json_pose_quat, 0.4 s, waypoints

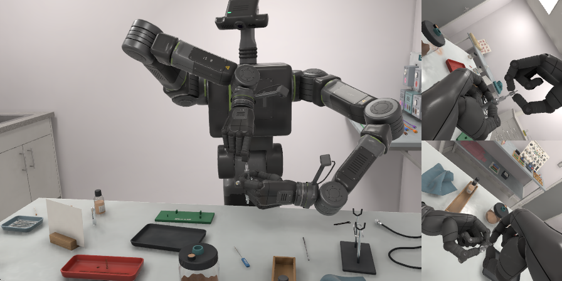R 445 -34 211, 3 -2 -100, 98 -18 3, 1, tips 17 34 107, 19 55 108, 7 45 63, -10 43 55, -22 41 51. L 437 -39 177, -65 -73 22, -75 67 2, 0, tips 18 -36 106, 19 -55 108, 7 -45 62, -11 -43 55, -23 -42 51. Base. Camera 1377 -72 502, -97 -5 -24, -4 100 -4
{"right": {"position": [0.445, -0.034, 0.211], "rotation": [0.016, 0.767, 0.641, 0.004], "gripper": 0.001, "thumb": [0.017, 0.034, 0.107], "index": [0.019, 0.055, 0.108], "middle": [0.007, 0.045, 0.063], "ring": [-0.010, 0.043, 0.055], "little": [-0.022, 0.041, 0.051]}, "left": {"position": [0.437, -0.039, 0.177], "rotation": [0.714, 0.263, -0.568, 0.312], "gripper": 0.000, "thumb": [0.018, -0.036, 0.106], "index": [0.019, -0.055, 0.108], "middle": [0.007, -0.045, 0.062], "ring": [-0.011, -0.043, 0.055], "little": [-0.023, -0.042, 0.051]}, "base": [0.000, 0.000, 0.000]}

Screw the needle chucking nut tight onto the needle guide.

{"right": {"position": [0.447, -0.034, 0.211], "rotation": [0.002, 0.485, 0.874, 0.014], "gripper": 0.007, "thumb": [0.017, 0.031, 0.107], "index": [0.018, 0.063, 0.108], "middle": [0.006, 0.043, 0.072], "ring": [-0.010, 0.041, 0.062], "little": [-0.021, 0.040, 0.056]}, "left": {"position": [0.437, -0.041, 0.177], "rotation": [0.714, 0.264, -0.569, 0.312], "thumb": [0.020, -0.055, 0.095], "index": [0.024, -0.035, 0.090], "little": [-0.022, -0.042, 0.050]}}
